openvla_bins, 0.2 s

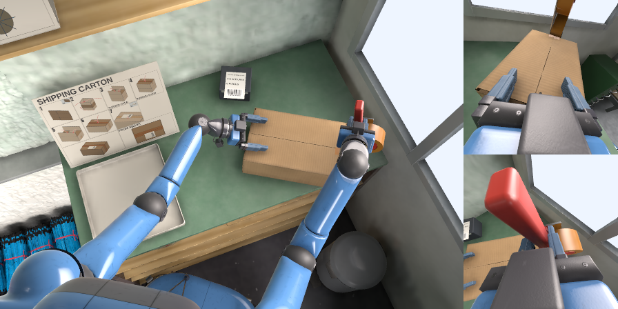R 375 -93 1212, 30 -52 80, 95 20 -23, 29. L 108 -70 1393, 95 12 28, -1 93 -37, 94. Base. Camera 1416, 0 -37 -93

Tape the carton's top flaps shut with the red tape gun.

106 125 131 126 135 124 0 128 128 128 128 128 128 254 128 128 128
